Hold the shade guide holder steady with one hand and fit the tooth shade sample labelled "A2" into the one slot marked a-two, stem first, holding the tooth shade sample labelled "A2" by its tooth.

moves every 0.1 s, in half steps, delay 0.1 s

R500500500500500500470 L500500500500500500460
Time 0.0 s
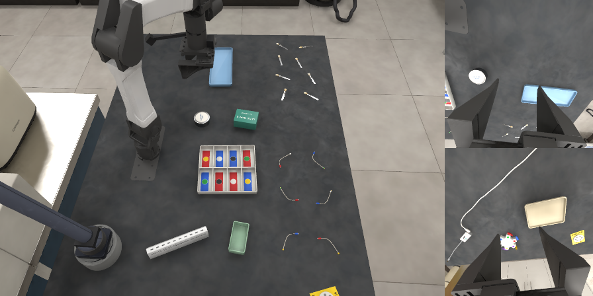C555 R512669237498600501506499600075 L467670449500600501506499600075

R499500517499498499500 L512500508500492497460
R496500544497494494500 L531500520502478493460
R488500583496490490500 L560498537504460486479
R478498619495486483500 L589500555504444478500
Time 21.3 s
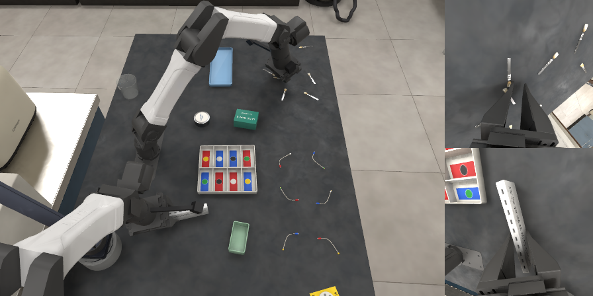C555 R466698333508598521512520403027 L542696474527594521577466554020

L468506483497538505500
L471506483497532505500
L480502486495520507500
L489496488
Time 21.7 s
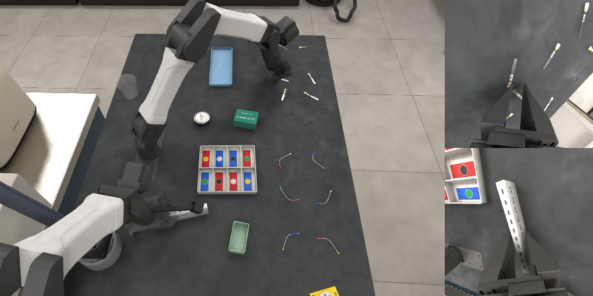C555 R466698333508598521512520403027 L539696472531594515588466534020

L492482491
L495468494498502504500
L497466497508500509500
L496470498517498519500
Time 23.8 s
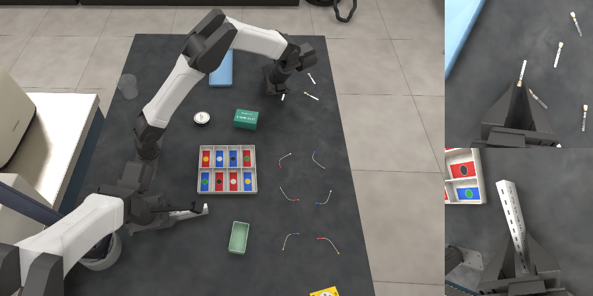C555 R466698333508598521512520403027 L533696470489589544598503519020

L498512504
L499516501499502499500
L499520501
L497524503
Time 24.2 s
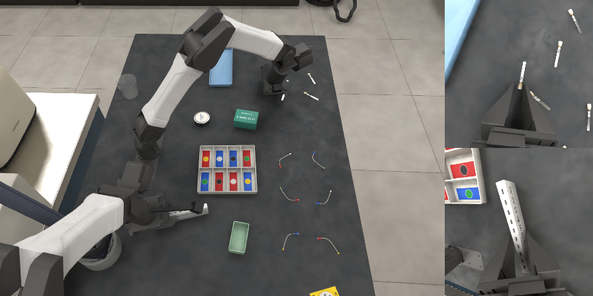C555 R466698333508598521512520403027 L532697471491589545599502515020

L497524503497500500500
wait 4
L500510503
L503496506
L507496507
L511500509499500499500
L508516506
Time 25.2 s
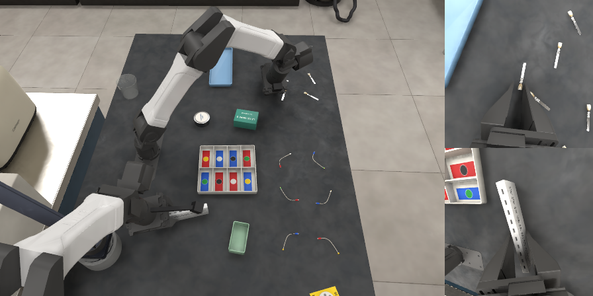C555 R466698333508598521512520403027 L532696471490589545599503515020

L500530503497500500500
L497530500
L495526497496502504500
hold
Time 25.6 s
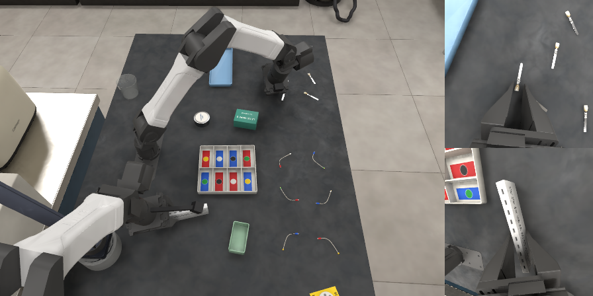C555 R466698333508598521512520403027 L534697472492589545599501515020

L493524498
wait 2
L495526494496500504496
L495528491
L493528493496500504496
hold
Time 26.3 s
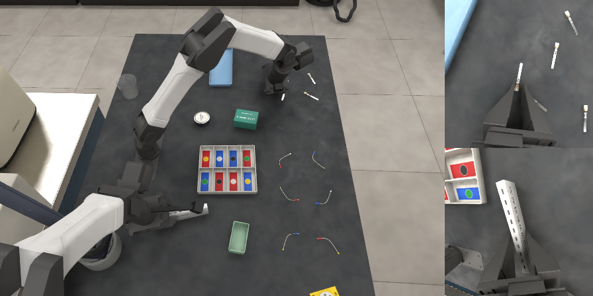C555 R466698333508598521512520403027 L534697472492589546599501515012

L491528492494500505497
hold
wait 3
L493498493497500503500
L491466487497500500503
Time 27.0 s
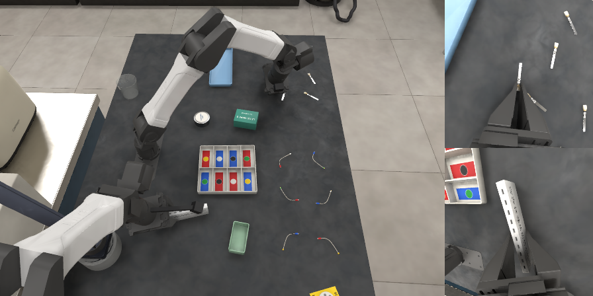C555 R466698333508598521512520403027 L534697472492589546599501515008

L471428467497500497503
L460394440498500491503
L473394398490498474497
L499416361481498461500
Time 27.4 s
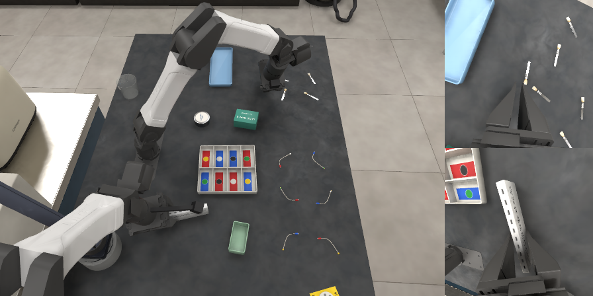C555 R466698333508598521512520403027 L529687466493589544599500515006

L514448335469498453500
L516466328460498452500
L507474325456498454500
L502474324454498458500
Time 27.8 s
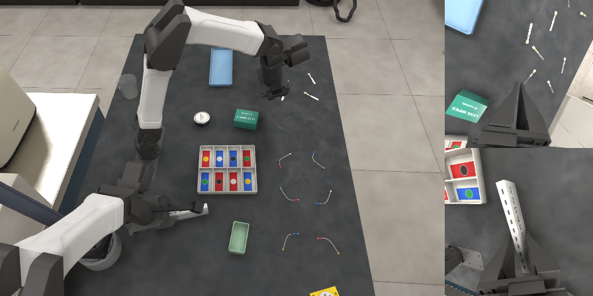C555 R466698333508598521512520403027 L532678439518594529595476519006

L492474322450500462504
L482474320448504466504
L468476323445506471497
L456478325442508477500
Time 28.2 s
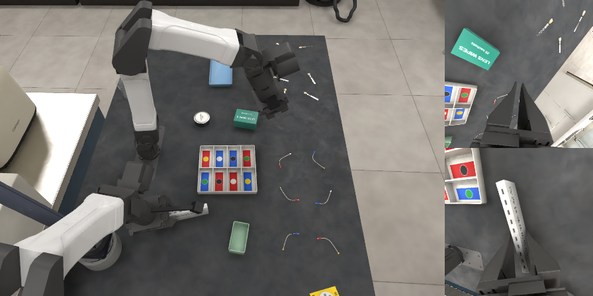C555 R466698333508598521512520403027 L531674410539592501589463527004

L443478331442510482500
L431480336441512488500
L417480341441514494500
L407482347439516498500
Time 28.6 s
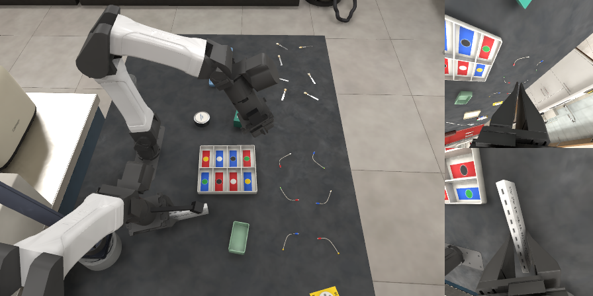C555 R466698333508598521512520403027 L522670381547583468587464534004

L395482355440520505500
L385482364441524509500
L371482374443528514500
L362486387445530517500
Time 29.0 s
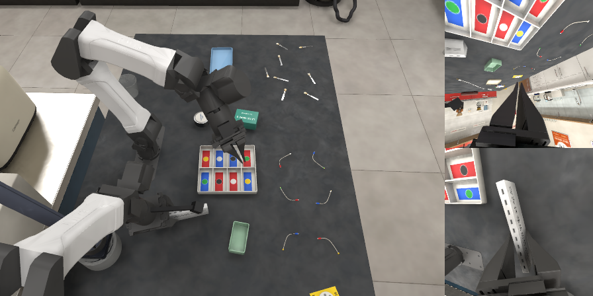C555 R466698333508598521512520403027 L505667357539567437592479534004

L369506410458526516500
L385526434472518514500
L413542457484510509500
L439544474
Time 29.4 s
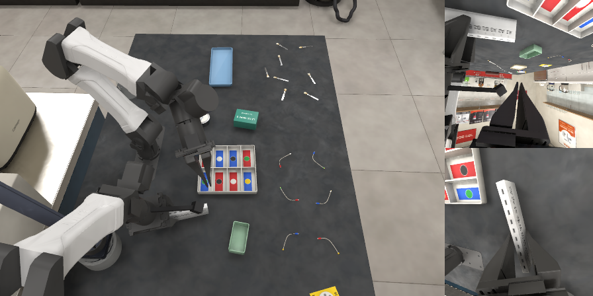C555 R466698333508598521512520403027 L484668342524553418597493524004

L468534488
hold
hold
hold
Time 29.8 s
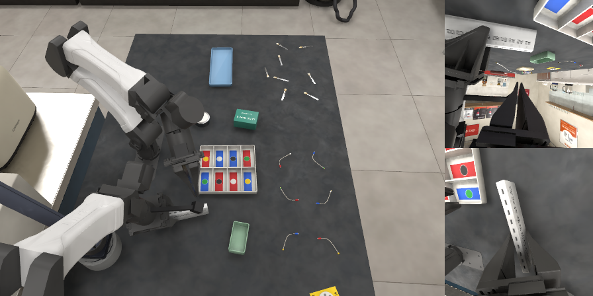C555 R466698333508598521512520403027 L479672340522551417597495523004

hold
L518484511500500500516
L543466524503498500500
L581452543510494496500
L614448562519486488500
